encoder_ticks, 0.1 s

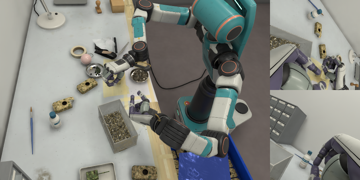R joints 115 13 -91 96 21 -51 91, 684 199 864, 49 45 -75, 71 29 64, 0, tips 17 40 104, 20 52 102, 7 33 76, -8 29 69, -17 31 61. L joints 73 58 -4 84 111 -96 88, 585 338 970, -4 -100 -4, -71 0 71, 0, tips 19 -32 122, 21 -62 123, 6 -28 83, -8 -25 78, -19 -28 75. Torso joints 109. Camera 713 802 1636, -15 -59 -79, -99 15 8
3362,2194,1010,3146,2291,1463,3089,0,17,40,104,20,52,102,7,33,76,-8,29,69,-17,31,61,2884,2713,2002,3004,3314,950,3055,0,19,-32,122,21,-62,123,6,-28,83,-8,-25,78,-19,-28,75,109

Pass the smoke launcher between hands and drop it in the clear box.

3349,2243,1029,3165,2288,1588,3100,0,17,43,102,20,51,102,7,33,77,-8,29,68,-16,31,62,2882,2706,1998,3014,3308,960,3061,0,19,-32,122,21,-62,123,6,-28,83,-8,-26,79,-16,-28,74,108
